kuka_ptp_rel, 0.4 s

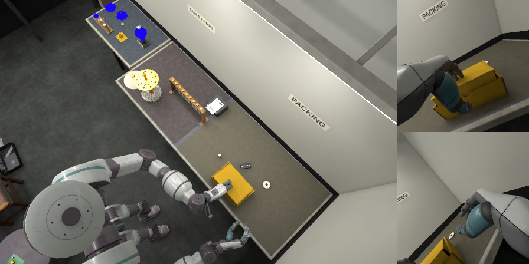R joints -7 27 1 112 -27 -12 126, 619 -333 155, 80 57 -21, 61 -77 21, 25, tips 21 35 153, 30 81 155, 6 80 154. L joints 40 13 -64 105 -21 -88 77, 633 -113 110, 37 -2 -93, -91 -22 -36, 83, tips 21 -7 153, 30 -109 155, 5 -112 155. Torso joints 562. Base. Camera 427 -227 1711, 14 32 -94, 89 -46 -2

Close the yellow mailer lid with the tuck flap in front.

R: GRIP(25.1)
L: PTP_REL {A1 -1.05, A2 0.20, A3 -1.12, A4 -1.31, A5 -2.22, A6 1.78, A7 1.72}
L: GRIP(79.4)
L: SET_middle({middle_x 0.3, middle_y 2.6, middle_z -0.4})
